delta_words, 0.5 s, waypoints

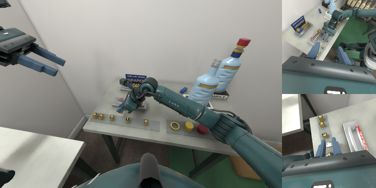R -104 394 346, -65 75 13, 20 0 98, 21. L -256 137 289, 74 65 16, 22 0 -98, 57. Base. Camera 1237, 0 65 76, 100 0 0

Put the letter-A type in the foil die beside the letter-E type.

R right 55 away 85 tipaway 0 close 8 L down 1 near 1 B500500500
